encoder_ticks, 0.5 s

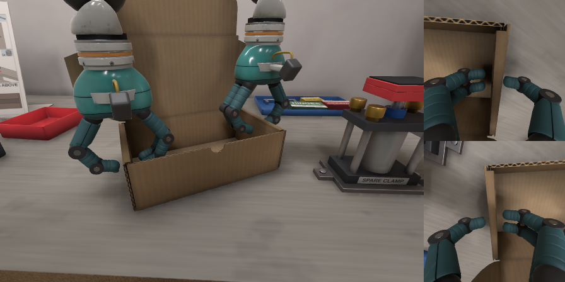R joints 99 70 -91 102 95 -71 -39, 488 -247 48, -1 0 -100, -3 100 0, 26, tips 0 -23 130, 12 21 131, -12 21 130. L joints 103 30 -87 84 91 -76 -11, 478 -19 25, -1 0 -100, -5 100 0, 27, tips 0 23 129, 12 -22 130, -12 -22 130. Torso joints 449. Base. Head -22 27. Camera 190 -35 201, 83 -34 -45, -38 -92 0
3176,2839,1007,3209,3128,1236,1600,26,0,-23,130,12,21,131,-12,21,130,3220,2387,1055,3008,3088,1184,1918,27,0,23,129,12,-22,130,-12,-22,130,449,0,0,2048,1792,2350

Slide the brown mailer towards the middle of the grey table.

3146,2823,1001,3198,3102,1264,1604,24,0,-20,130,12,19,131,-12,19,130,3218,2386,1055,3005,3087,1185,1916,26,0,21,129,12,-20,130,-12,-20,130,449,0,0,2048,1793,2351
